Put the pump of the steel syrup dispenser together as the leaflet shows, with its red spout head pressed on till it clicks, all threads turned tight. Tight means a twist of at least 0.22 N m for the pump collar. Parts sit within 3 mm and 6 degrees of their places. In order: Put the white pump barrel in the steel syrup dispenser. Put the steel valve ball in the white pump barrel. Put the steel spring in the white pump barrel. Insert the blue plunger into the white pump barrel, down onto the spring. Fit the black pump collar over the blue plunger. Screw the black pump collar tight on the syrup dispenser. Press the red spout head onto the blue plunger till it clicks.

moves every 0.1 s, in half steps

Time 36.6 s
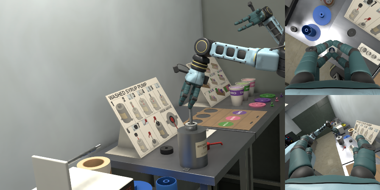C512 R635520724440507421430544557111t519434631i519566631m481566631r481434631e708576746 L535585589460592501503500600000t519507631i519495631m481491631r481505630e619549546

Lt500497499
L499514496
L498506497i500505498e500506500
L498500497t500497499e497506502
L499494496
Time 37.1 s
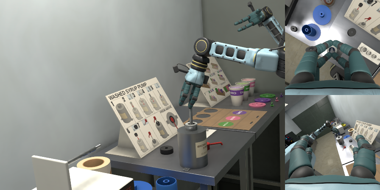C512 R634520724440507421430544557111t519434631i519566631m481566631r481434631e708577746 L535585589461592501503500600000t519507631i519495631m481492631r481505631e619549546

L500494497
Lt500498499
hold
Lm500505498
hold
L503496500t500498499i500504498m500504498r500495498
L503486500t500509501i500492501m500493501r500507501
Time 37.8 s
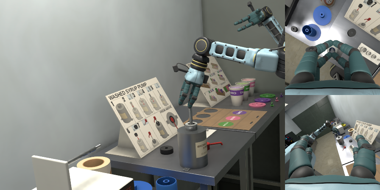C512 R634520724440507421430544557111t519434631i519566631m481566631r481434631e708577746 L535584589461592501503500600000t519508631i519495631m481492631r481505631e619549546

L499476506500498500500t500529502i500470502m500473502r500529502
L489474523500486497500t500541500i500456500m500460500r500543500
L477476547500474493500t500534499i500462499m500464499r500538499
L467488564500464490500
L461500573502460489500m500490498
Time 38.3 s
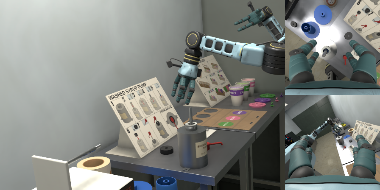C512 R634520724440507421430544557111t519434631i519566631m481566631r481434631e708577746 L531580595465594496489500599080t519549632i519453632m481453632r481546632e609545551

L460516574503458488500t500501499
L462528570503456488500
L466540565505456489500t500499500i500500499
L469550560505458489500
L473558552506458491500
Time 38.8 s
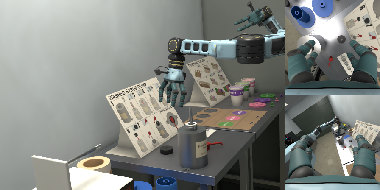C512 R634520724440507421430544557111t519434631i519566631m481566631r481434631e708577746 L522589612479597488454500589084t519550631i519450631m481450631r481550631e592538565

L475564548507458490500
L479570540509456491500e463492564
L483574535509456491500e466494562
L486578528510458493500
L487580522511458495500
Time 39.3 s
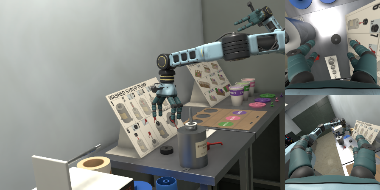C512 R634520724440507421430544557111t519434631i519566631m481566631r481434631e708577746 L517606621491599489427501568084t519550631i519450631m481450631r481550631e583536579

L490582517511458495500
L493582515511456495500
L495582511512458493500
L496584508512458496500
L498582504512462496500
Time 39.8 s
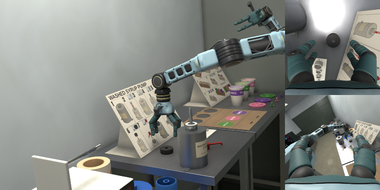C512 R634520724440507421430544557111t519434631i519566631m481566631r481434631e708577746 L515623623498600495410500543084t519550631i519450631m481450631r481550631e579542590

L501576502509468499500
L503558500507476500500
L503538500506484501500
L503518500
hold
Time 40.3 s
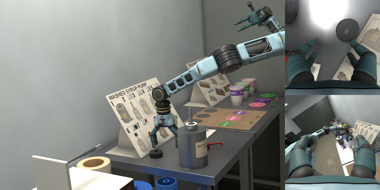C512 R634520724440507421430544557111t519434631i519566631m481566631r481434631e708577746 L515636624500600500403500526084t519550631i519450631m481450631r481550631e578548595

L503498500500498500500
hold
hold
L504486499
L504470499
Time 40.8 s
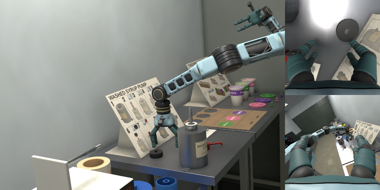C512 R634520724440507421430544557111t519434631i519566631m481566631r481434631e708577746 L515636624500600500403500525084t519550631i519450631m481450631r481550631e578548595

L503440500
L503412500
L503388500
L504378499
L504372499
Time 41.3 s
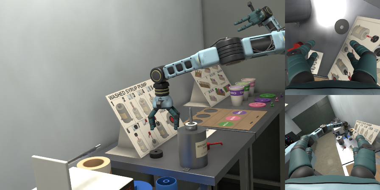C512 R634520724440507421430544557111t519434631i519566631m481566631r481434631e708577746 L515614624499600500403499525084t519550631i519450631m481450631r481550631e580540587

L504370499
L504368499e504462492
L503370500e503460500
L504376499
L504388499
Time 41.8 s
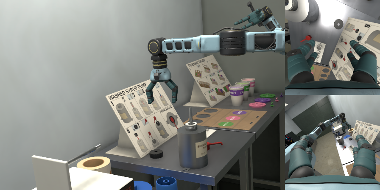C512 R634520724440507421430544557111t519434631i519566631m481566631r481434631e708577746 L515588624499600500403499525084t519550631i519450631m481450631r481550631e581532584

L504414499
L503442500
L503470500
hold
hold
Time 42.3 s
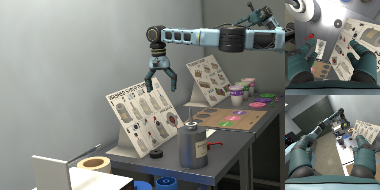C512 R634520724440507421430544557111t519434631i519566631m481566631r481434631e708577746 L515576624500600500403500525084t519550631i519450631m481450631r481550631e581529585

hold
B500501500
B496508500
B489520500
B483533500
B478543500
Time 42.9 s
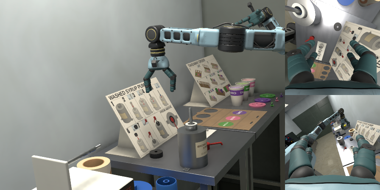C512 R632520718440506421430544557111t519434631i519566631m481566631r481434631e706577738 L513575617500600499403500525084t519550631i519450631m481450631r481550631e579529576

B476548501
B476546501
B480539500
B486528500
B493514500
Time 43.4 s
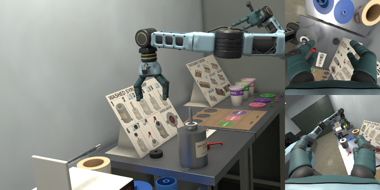C512 R623519690440508421430543557111t519434631i519566631m481566631r481434631e698577714 L504576590500600500403500525084t519550631i519450631m481450631r481550631e571529553

hold
hold
hold
hold
hold
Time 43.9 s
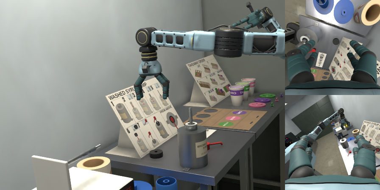C512 R624520692440507421430544557111t519434631i519566631m481566631r481434631e698577713 L505575591500600500403500525084t519550631i519450631m481450631r481550631e571529552

hold
hold
hold
hold
hold
